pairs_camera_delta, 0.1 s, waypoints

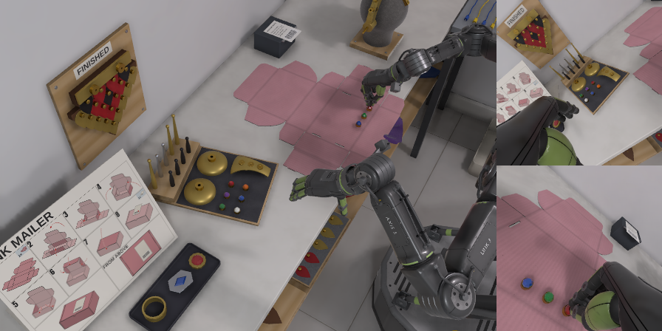R 394 -207 1742, 0 64 77, -85 -41 34, 0, tips 14 41 124, 21 49 125, 4 49 125, -12 51 122, -27 53 109. L 174 84 1280, 0 63 78, 85 41 -34, 96, tips 15 12 123, 21 -105 124, 4 -106 125, -13 -107 122, -28 -104 102. Base. Camera 1262, 0 -63 -77

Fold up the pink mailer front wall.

R: position x=-4 y=-2 z=+0 rotation rx=+0.3 ry=-2.8 rz=-3.6 grip=+19 thumb thumb_x=+0 thumb_y=-22 thumb_z=+2 index index_x=+2 index_y=+26 index_z=+3 middle middle_x=-1 middle_y=+25 middle_z=+3 ring ring_x=-1 ring_y=+25 ring_z=+2 little little_x=-3 little_y=+22 little_z=+2 | L: position x=+21 y=-15 z=+30 rotation rx=-0.2 ry=-0.1 rz=+0.0 grip=-16 thumb thumb_x=+0 thumb_y=-12 thumb_z=+1 index index_x=+0 index_y=+14 index_z=+1 middle middle_x=+0 middle_y=+13 middle_z=+0 ring ring_x=+0 ring_y=+13 ring_z=+0 little little_x=+0 little_y=+9 little_z=+5 | base forward=+0 left=+1 turn_left=+0.0
